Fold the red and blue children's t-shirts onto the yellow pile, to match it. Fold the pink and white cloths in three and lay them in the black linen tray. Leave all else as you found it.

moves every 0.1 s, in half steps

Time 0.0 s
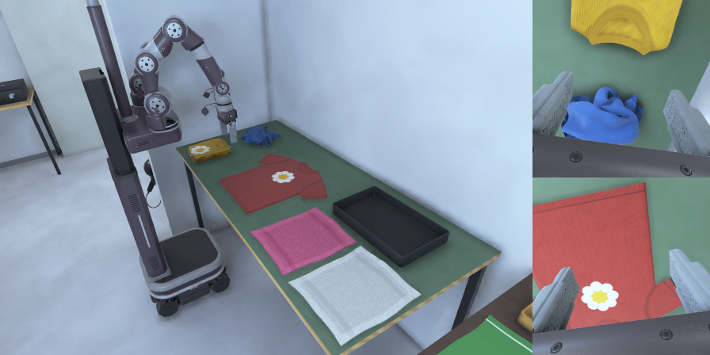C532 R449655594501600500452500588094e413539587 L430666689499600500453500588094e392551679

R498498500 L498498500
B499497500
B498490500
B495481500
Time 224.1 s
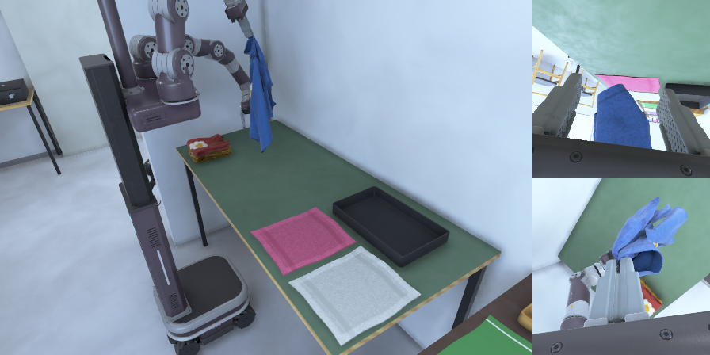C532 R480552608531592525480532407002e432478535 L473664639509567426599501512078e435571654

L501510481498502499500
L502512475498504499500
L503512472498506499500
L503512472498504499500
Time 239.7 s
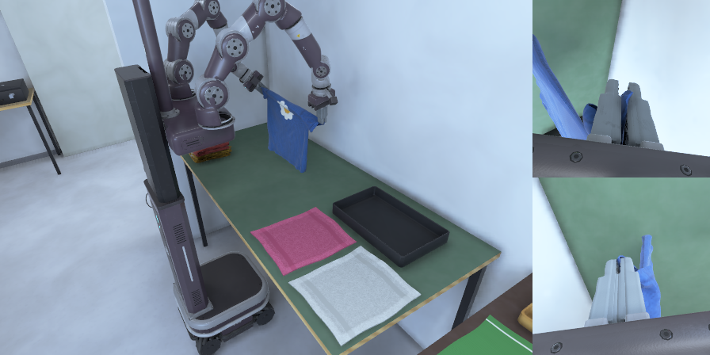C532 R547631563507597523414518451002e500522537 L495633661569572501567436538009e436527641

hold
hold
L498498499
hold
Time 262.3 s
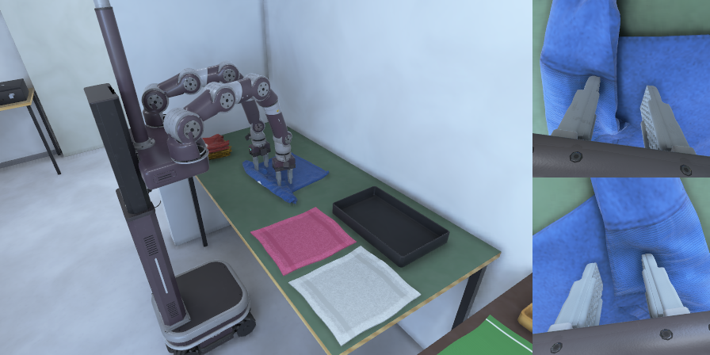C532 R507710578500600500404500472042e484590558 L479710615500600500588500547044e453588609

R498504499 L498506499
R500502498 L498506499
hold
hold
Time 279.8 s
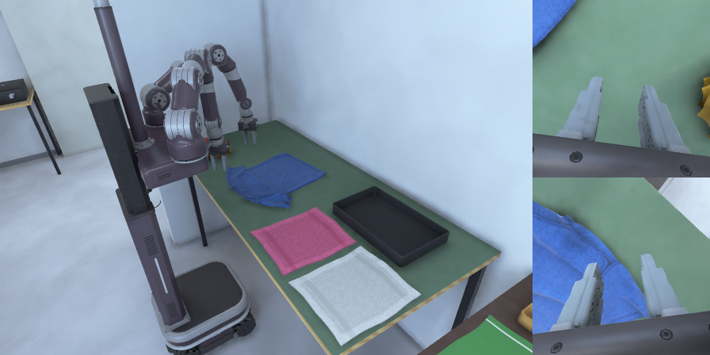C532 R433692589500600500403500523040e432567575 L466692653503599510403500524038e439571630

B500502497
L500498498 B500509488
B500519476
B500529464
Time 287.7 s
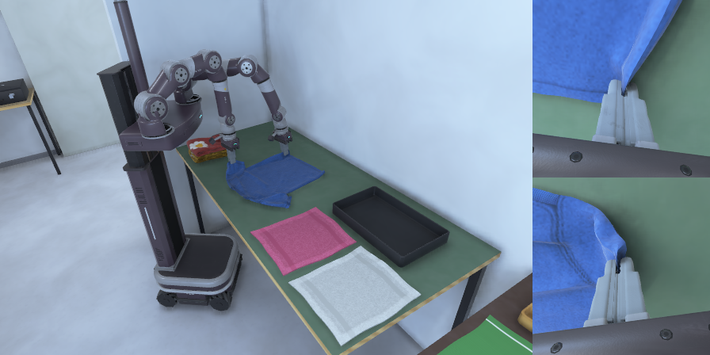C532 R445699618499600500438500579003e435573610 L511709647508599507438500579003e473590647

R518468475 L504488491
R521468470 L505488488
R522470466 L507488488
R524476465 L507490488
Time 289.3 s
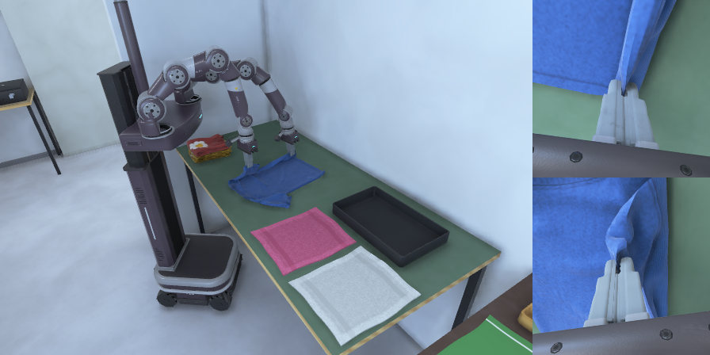C532 R468691588499600500438500579003e448568582 L519706637508599507438500579003e473592641

R523526467 L507506488
R520528472 L506504490
R517530477 L504504493
R514534480 L502508493
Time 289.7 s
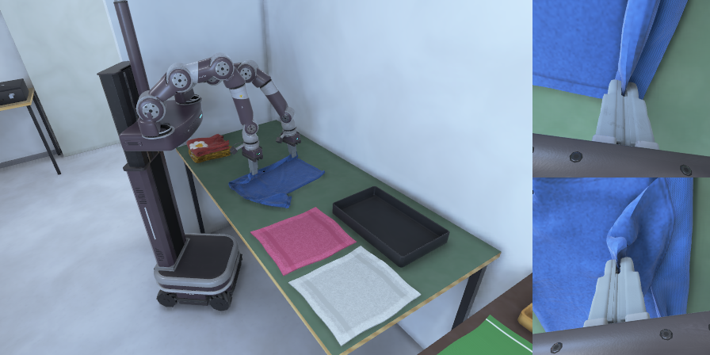C532 R473698582499600499438500578003e452574578 L520707635508599507438500579003e473595640

R510536483 L502508493
R507536488 L501508496
R506534490 L500508498
R504524493 L500504498
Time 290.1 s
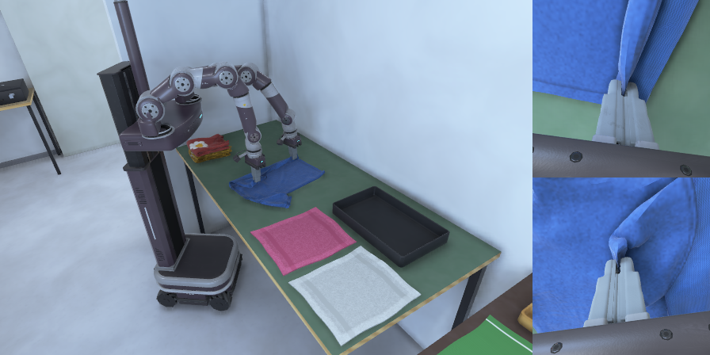C532 R476706579499600499438500578003e455582576 L521710634508599507438500579003e473598639

R501514496 L500502498
R498506499
hold
hold
hold
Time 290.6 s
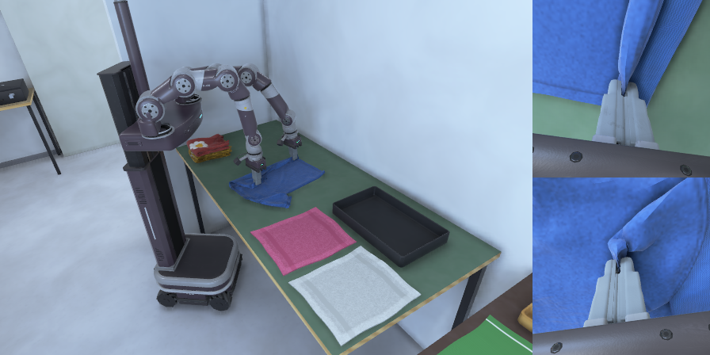C532 R476708579499600499438500578003e456584575 L521710634508599507438500579003e473599639

hold
R500500498 L500498498
R501504496 L501498496
R502504493 L501498496
R503504495 L501500496
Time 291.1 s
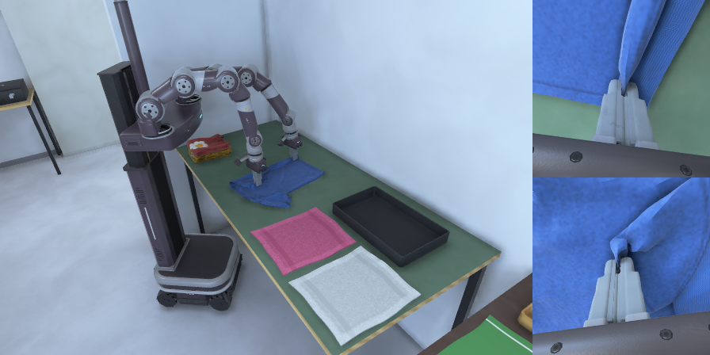C532 R477709578499600499438500578003e456585575 L522710633508599507438500579003e473599639

hold
R498500499
R498498499
hold
R498498499502500500527 L500498500502500500527
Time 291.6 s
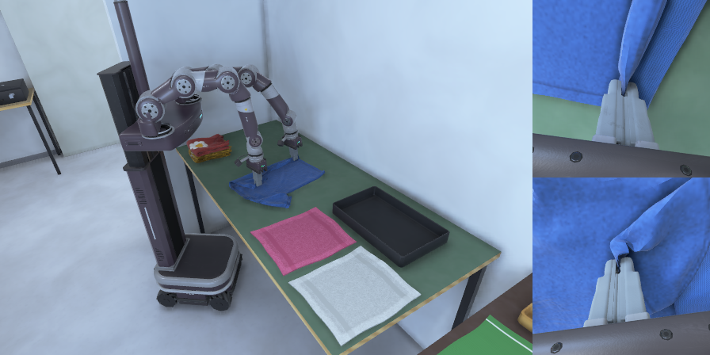C532 R477709577499600499438500578003e456585574 L522710633508599507438500579004e473600639

R500498498 L500498498
R501498496500500500500 L501496496500500500500
R502498493 L502496493
R506498490 L504496491
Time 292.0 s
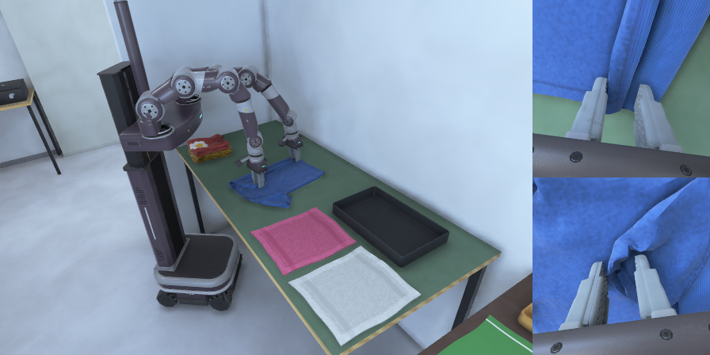C532 R478709576499600500438500579030e456585573 L523710632508599507438500579030e473600638

R508498490 L507498488
R509496487 L507498486
R509496485 L507496488
R509496485 L509494487
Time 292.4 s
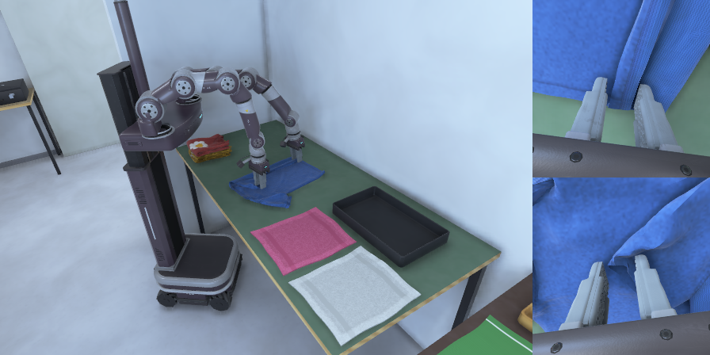C532 R480709573499600500438500578030e457586571 L525710629508599507438500579030e472602637

R509496487 L507496488
R509498487 L507496488
R509498485 L507496488
R509496485 L507496488
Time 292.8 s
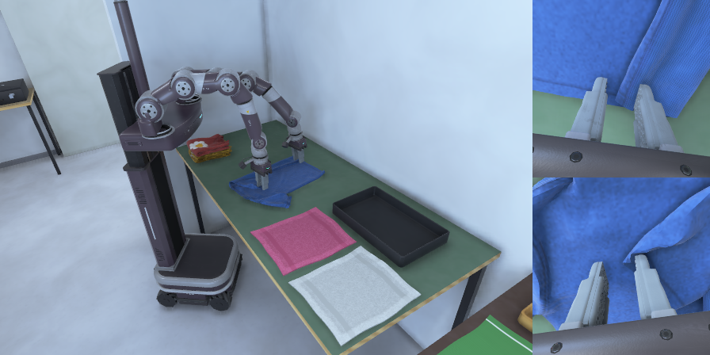C532 R482709570499600500438500578030e457586569 L527710626508599507438499579030e472605636

R507496488 L506496490
R506498490 L504496493
R504498493 L502498493
hold
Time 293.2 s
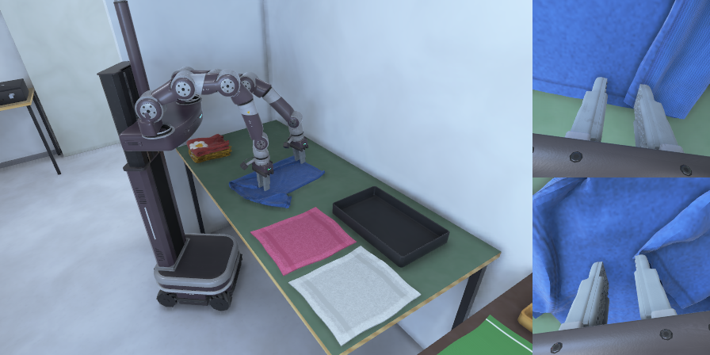C532 R484708568499600500438500578030e457586567 L528709625508599507438499579030e472607635

R500498498
hold
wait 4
R499498502
hold
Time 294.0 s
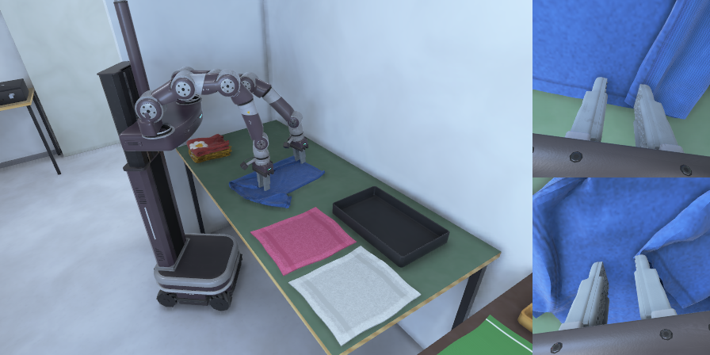C532 R484708569499600500438500579030e457586567 L528709625508599507438500579030e472607635

hold
hold
R500492498 L500492498
R501484498 L501484498
R503474495 L503472495
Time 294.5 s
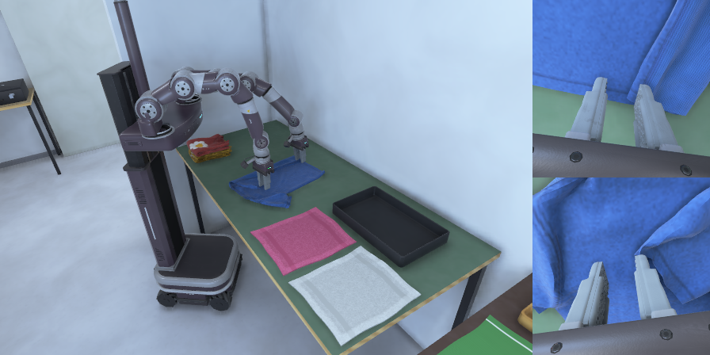C532 R485706568500600500438500578030e457585567 L529707624508599507438500579030e472606635

R502464493 L502462493
R504456491 L500456492
R504452493 L496452491
R503450495 L488450486
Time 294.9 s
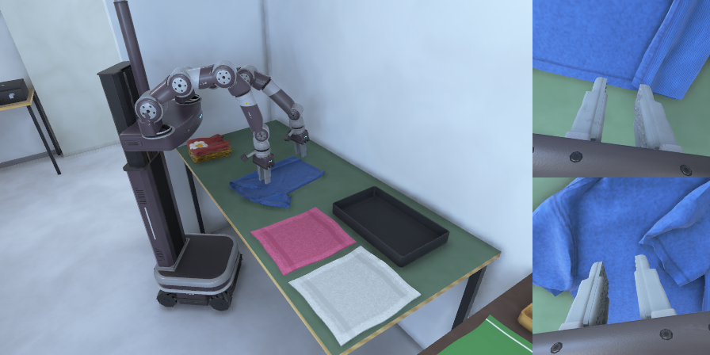C532 R486697566500600500438500579030e455578565 L529698622509599507438500579030e472599634

R503452495 L482450484
R501458496 L479456483
R501464498 L478464485
R500474498 L481474490
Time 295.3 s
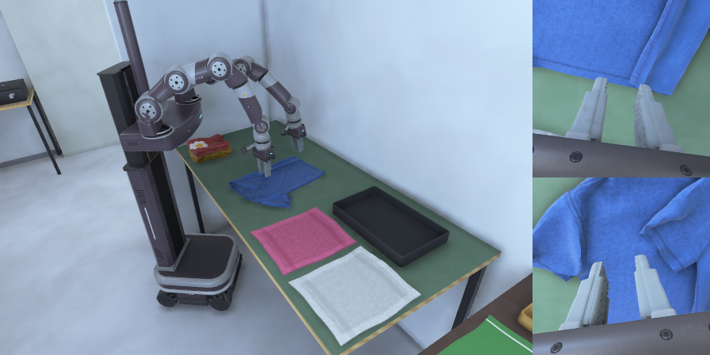C532 R486688566500600500438500578030e453570565 L525689619509599507438500579030e470588631

R498486499 L486484493
R498492500
hold
L498498500
hold
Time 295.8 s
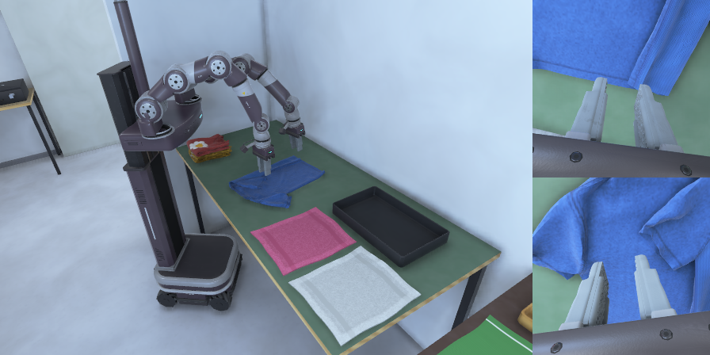C532 R486687566500600500438500578030e452569564 L524688618508599507438500579030e469586631

B501499500
B507494501
B517486503
B529476505
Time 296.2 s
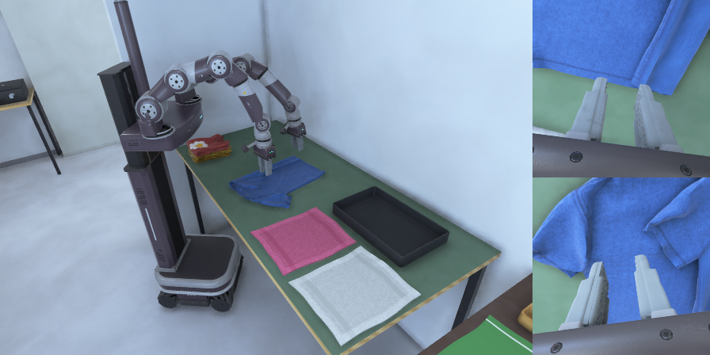C532 R489686564500600499438501578030e455569562 L526688616509599507438500578030e472586628

L504502493 B538469507
B543465507
B542466507
B537470506
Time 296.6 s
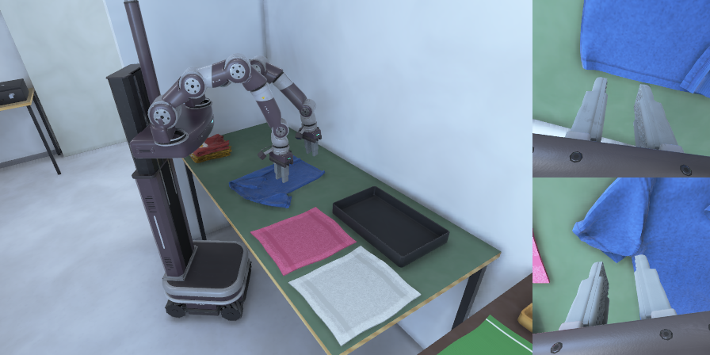C532 R507687548499600500436499577030e472569547 L543689601508599508436499577030e487586613

B528477505
B517486503
hold
R495496505
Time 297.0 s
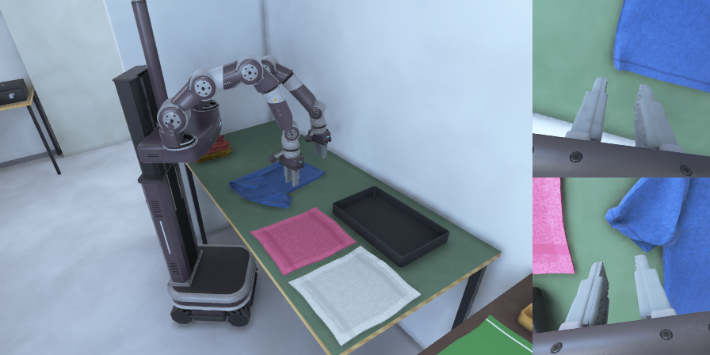C532 R514687541499600500435500576030e479568540 L550688595508599508436499576030e494585607

hold
hold
hold
hold
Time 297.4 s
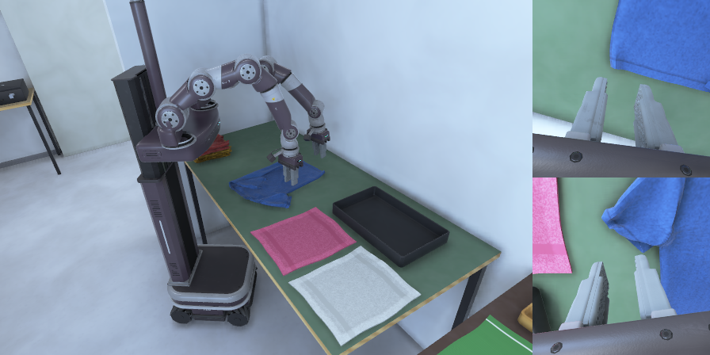C532 R514687542499600500435500576030e479569540 L549688596508599507436499576030e494586607

hold
hold
hold
hold
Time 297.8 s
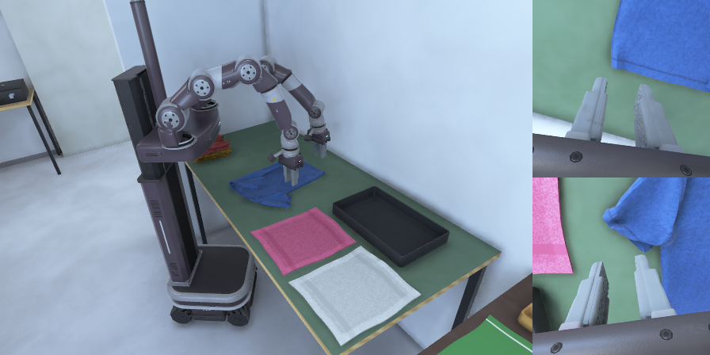C532 R514687542500600500435500576030e479569540 L550688596508599507436500576030e494585607

R497502497500500500510 L498502500500500500508
R494508493 L498508499
R489516490500502500500 L500516498500502500500
R484524485 L500522498
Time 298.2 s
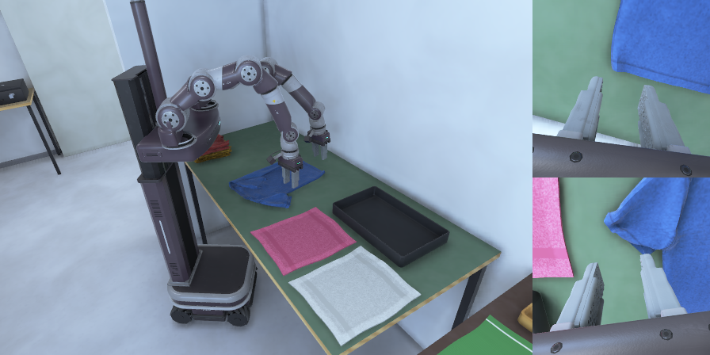C532 R513689541499600500436500577040e480570539 L550690596508599507436499577038e494587607

R483532484500502498500 L498530499
R485536483500502498500 L497536497500502498500
R486540487500504500500 L500540498498504499500
R489540490 L500538498
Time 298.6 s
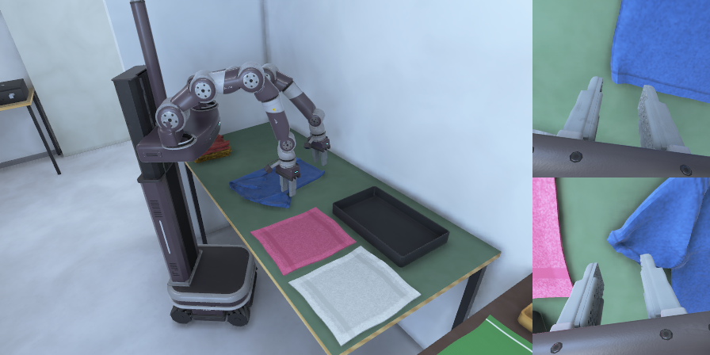C532 R510697537500600500437500578040e482576537 L550698595508599507437500578038e495594606

R495540495 L500540500500502500500
R496540499 L498540500
R498538500 L500538502
R498532500 L500532502
